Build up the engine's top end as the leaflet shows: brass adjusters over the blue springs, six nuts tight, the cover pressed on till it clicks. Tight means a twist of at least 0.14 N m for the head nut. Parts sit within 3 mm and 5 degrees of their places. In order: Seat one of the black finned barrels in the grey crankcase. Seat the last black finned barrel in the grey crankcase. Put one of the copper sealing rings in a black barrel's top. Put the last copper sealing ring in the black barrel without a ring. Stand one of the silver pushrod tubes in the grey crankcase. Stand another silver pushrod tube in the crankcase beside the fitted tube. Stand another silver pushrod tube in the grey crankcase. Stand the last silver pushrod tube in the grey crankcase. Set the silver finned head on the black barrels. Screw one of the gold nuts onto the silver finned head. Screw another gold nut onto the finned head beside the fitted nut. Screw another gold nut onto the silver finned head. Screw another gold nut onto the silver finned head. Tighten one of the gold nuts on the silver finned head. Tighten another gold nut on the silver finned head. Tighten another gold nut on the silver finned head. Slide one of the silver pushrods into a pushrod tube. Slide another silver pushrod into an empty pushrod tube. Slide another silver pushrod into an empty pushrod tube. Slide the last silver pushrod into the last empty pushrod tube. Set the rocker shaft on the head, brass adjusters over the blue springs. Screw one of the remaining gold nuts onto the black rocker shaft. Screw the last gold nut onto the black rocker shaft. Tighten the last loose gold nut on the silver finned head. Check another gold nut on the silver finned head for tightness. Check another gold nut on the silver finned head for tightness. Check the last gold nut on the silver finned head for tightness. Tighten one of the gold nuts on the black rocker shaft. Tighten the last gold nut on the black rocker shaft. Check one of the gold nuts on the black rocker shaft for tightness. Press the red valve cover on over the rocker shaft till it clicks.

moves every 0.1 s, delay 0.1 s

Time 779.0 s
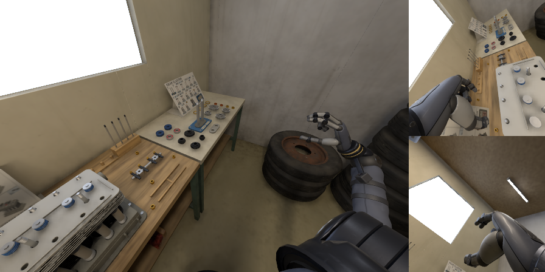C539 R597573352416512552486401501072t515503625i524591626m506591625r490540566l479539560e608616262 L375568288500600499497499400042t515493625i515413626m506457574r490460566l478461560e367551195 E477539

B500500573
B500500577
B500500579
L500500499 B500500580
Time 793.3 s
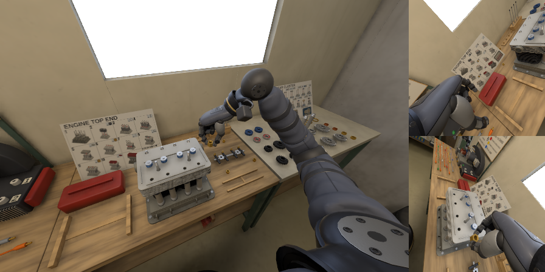C539 R504575336501600500403501524004t515533624i516560625m507545563r490543556l478542551e587582325 L375568288500600499497499400042t515493625i515413626m506457574r490460566l478461560e368551192 E477539

R446500507500481501500
R446501507500481501500
R446503507501481501500
R446505508501482501500
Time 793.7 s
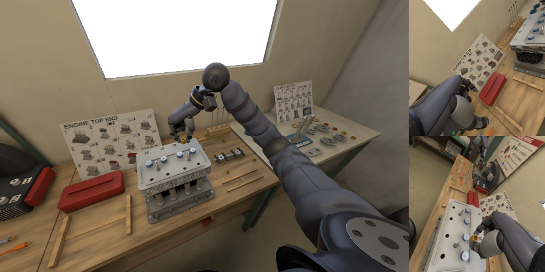C539 R481575339501600499400501495004t515533624i516560625m507545563r490543556l478542551e564580333 L375568288500600499497499400042t515493625i515413626m506457574r490460566l478461560e368551192 E477539

R447508508500482501500
R448510508500482501500
R449513507501482502500
R453515506501484502500e462486497
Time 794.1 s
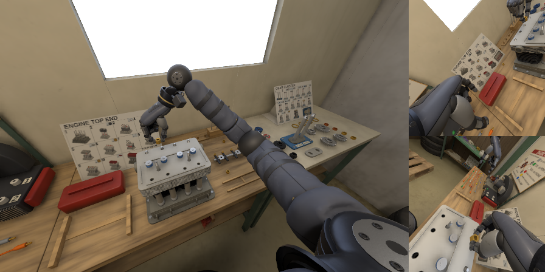C539 R458578343501600500405501468004t515533624i516560625m507545563r490543556l478542551e542577335 L375568288500600499497499400042t515493625i515413626m506457574r490460566l478461560e368551192 E477539

R467517505500489501500e476490497
R482516504500494501500e488498497
R494511502
R500504501
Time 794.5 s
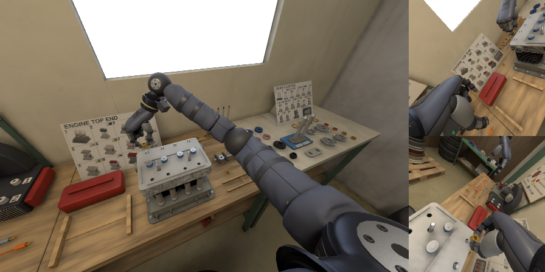C539 R445585344501600500411501454004t515533624i516560625m507545563r490543556l478542551e530573333 L375568289500600499497499400042t515493625i515413626m506457574r490460566l478461560e368551192 E477539

R501501501
hold
hold
hold
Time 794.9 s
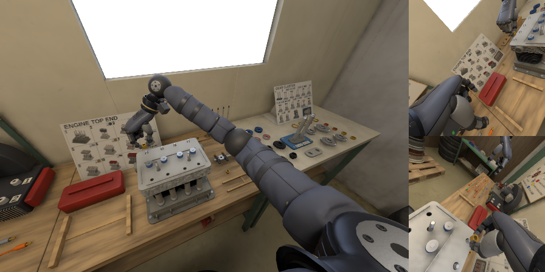C539 R445586344500600500411500454004t515533624i516560625m507545563r490543556l478542551e530573333 L375568289500600499497499400042t515493625i515413626m506457574r490460566l478461560e368551192 E477539

hold
R500505500
R500511499
R500512499
R500509500
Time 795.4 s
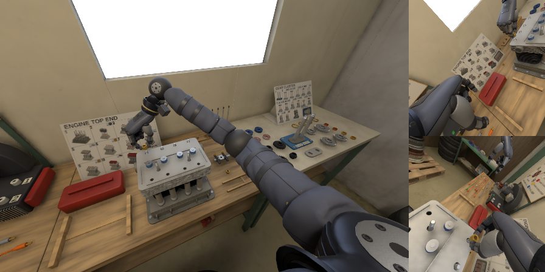C539 R445588344500600500411500455004t515533624i516560625m507545563r490543556l478542551e530575333 L375568288500600499497499400042t515493625i515413626m506457574r490460566l478461560e368551192 E477539

R500507500
R501506500500503500500
R500504500501521500500
R500502500501540500500
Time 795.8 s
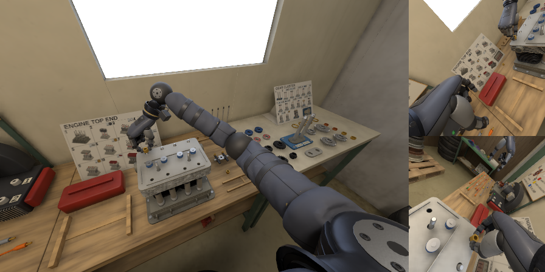C539 R445592344500600500410500456004t515534624i516561625m507545563r490543556l478542551e531577332 L375568288500600499497499400042t515493625i515413626m506457574r490460566l478461560e368551192 E477539

R501500499500550500500
R500501500500552500500
R499501500500551500500
R500500500500551500500
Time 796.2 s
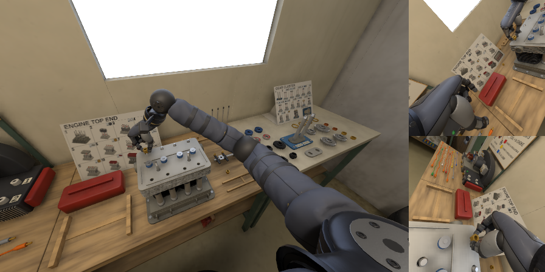C539 R445592344501600500402501522004t514534624i516561625m507545563r490543556l478542551e538581333 L375568288500600499497499400042t515493625i515413626m506457574r490460566l478461560e368551192 E477539

R499500500501552500500e483490500
R499500500501548500500t502509498i501491498e481476503
R500500500501530500500t501503499i500497499e489476504
R500500501500512499500t501500500i500501500
